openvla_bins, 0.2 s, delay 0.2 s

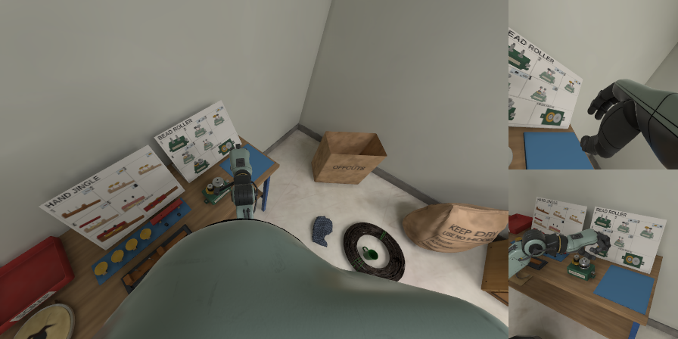R -79 -43 790, -6 -3 100, -8 -100 -4, 45, tips 19 24 148, 31 88 150, 9 88 149, -13 48 79. Camera 842, 0 -57 -82

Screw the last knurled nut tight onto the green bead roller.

131 127 128 132 128 129 100 128 128 128 128 128 128 128 128 128 128 128 128
